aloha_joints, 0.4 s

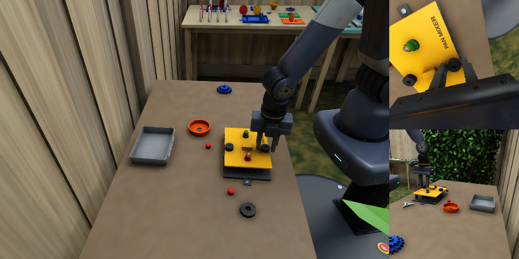R joints -3 32 116 0 32 -68, 378 17 63, -1 0 -100, -94 33 1, 34. Torso joints 449. Base. Camera 671 557 617, -10 -76 -64, -99 14 -2
[-0.050, 0.563, 2.026, 0.001, 0.560, -1.183, 0.31, 0.449, 0.000, 0.000, 0.000]

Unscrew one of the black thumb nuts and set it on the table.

[-0.047, 0.560, 2.029, 0.010, 0.557, -0.348, 0.31, 0.449, 0.000, 0.000, 0.000]
